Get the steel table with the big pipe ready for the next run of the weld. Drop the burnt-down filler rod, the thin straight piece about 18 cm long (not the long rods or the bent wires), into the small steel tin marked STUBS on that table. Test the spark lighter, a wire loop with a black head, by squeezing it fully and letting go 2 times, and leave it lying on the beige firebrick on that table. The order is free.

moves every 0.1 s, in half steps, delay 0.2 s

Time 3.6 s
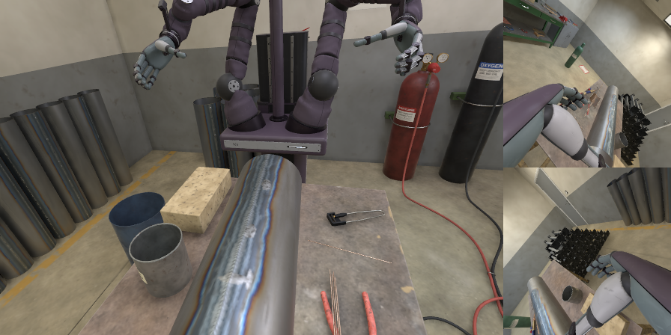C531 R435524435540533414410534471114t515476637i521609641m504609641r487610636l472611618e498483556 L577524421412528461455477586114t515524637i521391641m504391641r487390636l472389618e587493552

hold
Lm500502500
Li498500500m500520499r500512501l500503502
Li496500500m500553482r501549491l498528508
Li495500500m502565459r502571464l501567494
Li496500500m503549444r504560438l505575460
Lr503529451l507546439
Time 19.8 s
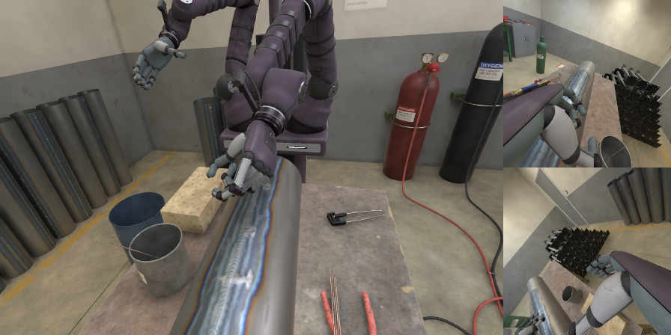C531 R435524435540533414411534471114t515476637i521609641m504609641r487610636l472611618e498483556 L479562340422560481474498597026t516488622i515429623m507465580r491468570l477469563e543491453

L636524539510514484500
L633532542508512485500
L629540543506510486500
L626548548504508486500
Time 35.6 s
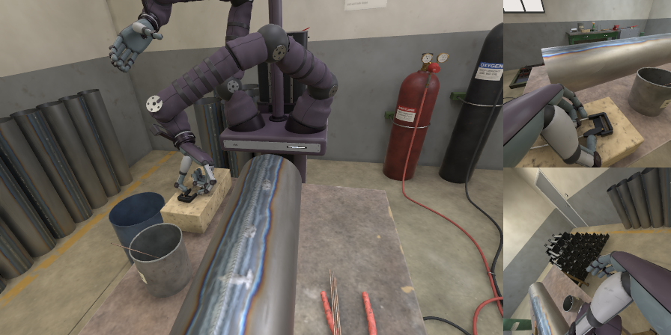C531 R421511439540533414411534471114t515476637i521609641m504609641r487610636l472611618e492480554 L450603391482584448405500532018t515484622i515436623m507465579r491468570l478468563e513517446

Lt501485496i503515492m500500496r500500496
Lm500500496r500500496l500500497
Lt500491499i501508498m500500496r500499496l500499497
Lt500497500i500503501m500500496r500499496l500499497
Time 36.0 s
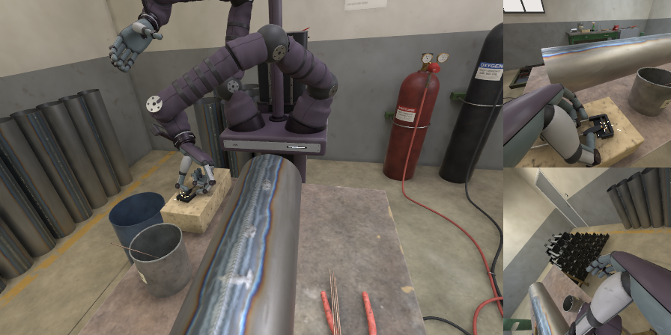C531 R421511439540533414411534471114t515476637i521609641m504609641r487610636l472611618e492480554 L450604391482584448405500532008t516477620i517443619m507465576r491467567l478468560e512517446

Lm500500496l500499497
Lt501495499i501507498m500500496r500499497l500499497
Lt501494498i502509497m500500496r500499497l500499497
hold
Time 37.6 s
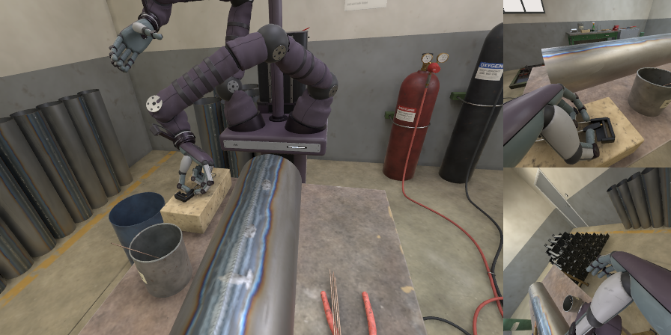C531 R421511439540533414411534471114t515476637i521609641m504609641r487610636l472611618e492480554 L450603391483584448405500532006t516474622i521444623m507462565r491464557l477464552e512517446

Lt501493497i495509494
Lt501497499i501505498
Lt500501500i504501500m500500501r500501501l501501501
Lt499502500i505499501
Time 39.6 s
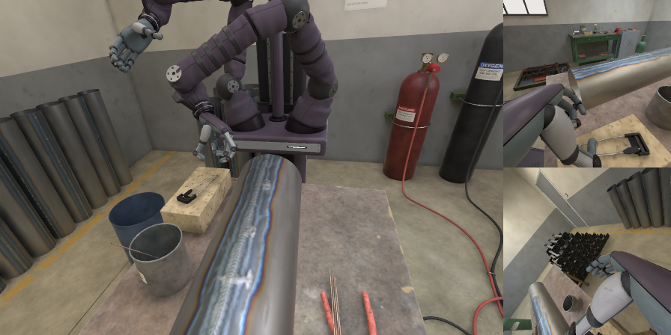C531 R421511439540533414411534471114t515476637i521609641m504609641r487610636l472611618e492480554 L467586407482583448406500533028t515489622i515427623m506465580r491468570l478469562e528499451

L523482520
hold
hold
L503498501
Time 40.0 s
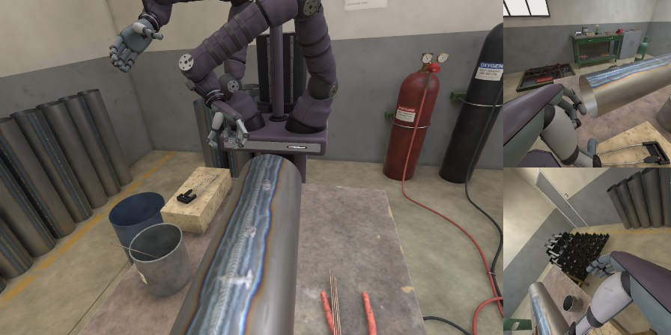C531 R421511439540533414411534471114t515476637i521609641m504609641r487610636l472611618e492480554 L474581413482584448405500533028t515489622i515427623m506465580r491468570l478469562e536492455

hold
hold
hold
hold
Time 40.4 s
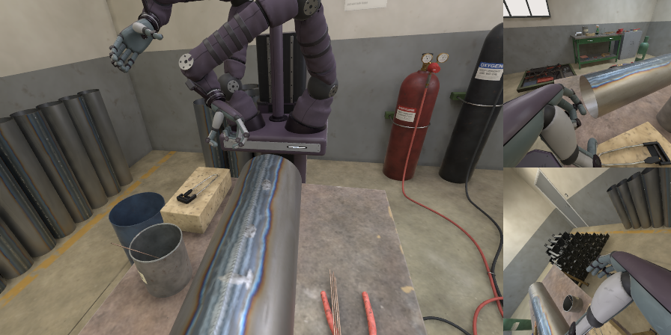C531 R421511439540533414411534471114t515476637i521609641m504609641r487610636l472611618e492480554 L474581413482584448405500532028t515489622i515427623m506465580r491468570l478469562e536492455

hold
hold
hold
hold
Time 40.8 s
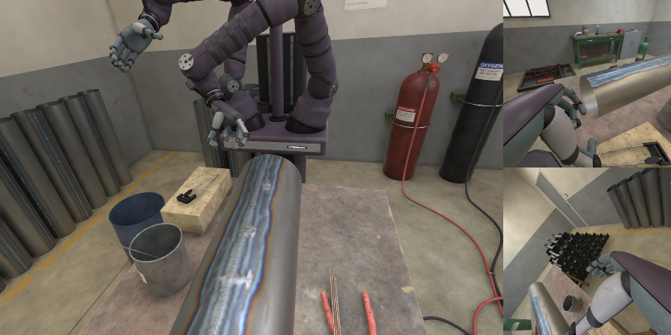C531 R421511439540533414411534471114t515476637i521609641m504609641r487610636l472611618e492480554 L474581413482584448405500532028t515489622i515427623m506465580r491468570l478469562e536492455

done
